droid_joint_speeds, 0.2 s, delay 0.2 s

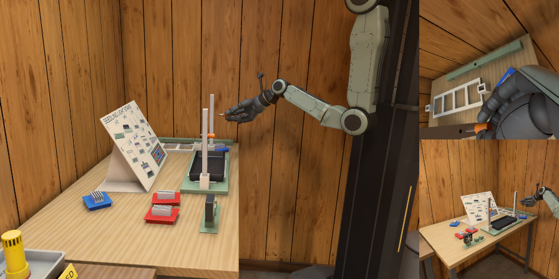R joints 72 -9 119 20 -62 91, 341 -447 212, 93 -25 -28, -38 -67 -64, 7, tips 19 41 148, 31 67 150, 9 67 150, -14 52 68. Torso joints 769. Base. Camera 1021 808 489, -41 -87 -27, -91 42 1

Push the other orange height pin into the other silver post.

[0.00, 0.00, 0.00, 0.00, 0.00, 0.00, 1.00, 0.000, 0.000, 0.000, 0.000, 0.000, 0.000, 0.000, 0.000, 0.000, 0.000, 0.000, 0.000, 0.000, 0.000, 0.000, 0.00]
